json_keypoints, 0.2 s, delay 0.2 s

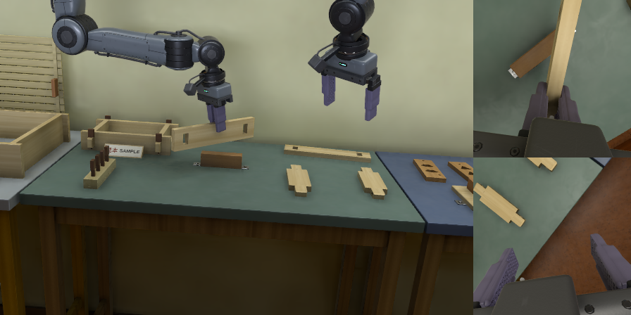R 348 -436 273, 35 11 -93, 2 -99 -11, 94. L 347 -29 135, 18 -2 -98, -7 -100 0, 15. Base. Camera -551 -998 484, 67 67 -31, 72 -70 6
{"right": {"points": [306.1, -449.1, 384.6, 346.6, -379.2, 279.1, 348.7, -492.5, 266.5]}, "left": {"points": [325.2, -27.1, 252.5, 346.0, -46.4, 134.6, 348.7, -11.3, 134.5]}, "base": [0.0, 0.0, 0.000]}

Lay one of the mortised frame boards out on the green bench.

{"right": {"points": [306.2, -449.1, 384.7, 346.8, -379.3, 279.2, 348.9, -492.6, 266.7]}, "left": {"points": [270.5, -73.2, 258.6, 294.8, -77.9, 140.8, 290.3, -58.4, 140.8]}}
